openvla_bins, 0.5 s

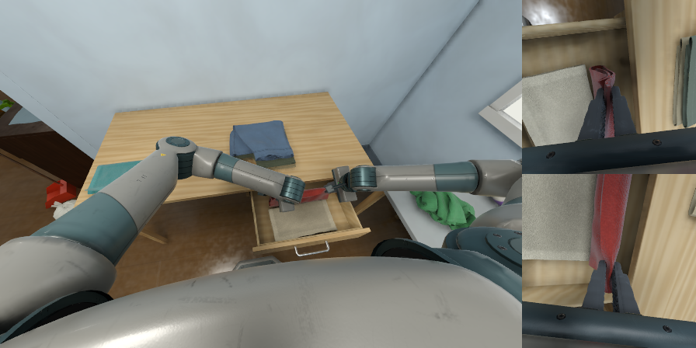R 303 67 791, -5 20 98, -15 -97 19, 11. L 77 99 771, -5 20 98, -15 -97 19, 11. Base. Head -9 57. Camera 1524, 0 -54 -84

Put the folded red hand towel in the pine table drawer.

133 183 138 121 129 128 13 133 183 138 121 129 127 13 128 128 128 128 128
